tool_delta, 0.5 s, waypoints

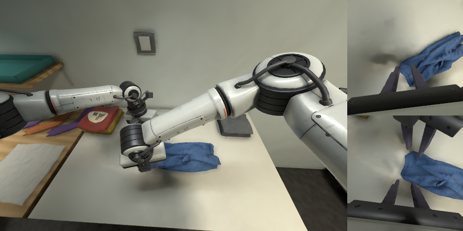R -94 499 212, -3 98 20, 98 -1 20, 39. L -104 509 337, 18 98 -11, 94 -20 -29, 39. Base. Head 3 46. Camera 572, 0 72 70, 100 0 0

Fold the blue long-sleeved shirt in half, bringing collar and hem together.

R512491512496499495500 L500500500500500500500 B500500500
